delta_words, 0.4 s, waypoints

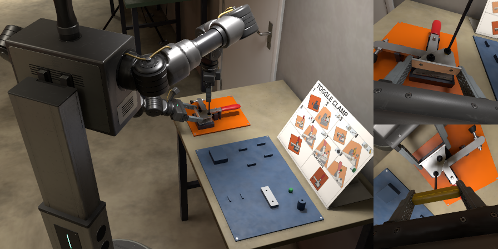R 76 1050 1545, 0 100 0, 11 0 99, 79. L 22 1163 1554, 88 41 25, 27 0 -96, 85. Camera 2086, -1 62 79, 100 2 0

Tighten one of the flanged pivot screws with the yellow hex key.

R right 0 cw 49 close 19 L right 0 tipaway 0 close 5
